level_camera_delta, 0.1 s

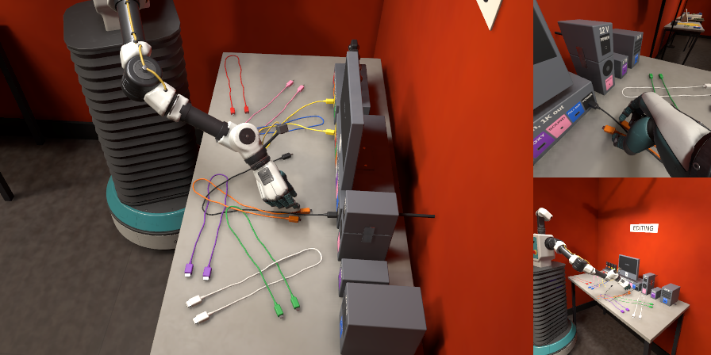R 76 1032 875, 56 83 9, 15 0 -99, 14, tips 15 26 124, 16 68 125, 6 43 74, -10 40 66, -21 39 60. Base. Camera 1089, 0 73 68, 100 0 0

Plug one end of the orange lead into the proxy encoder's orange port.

R511508506500501500499t501499500i500501500m500500500r500500500l500500500 B500500500
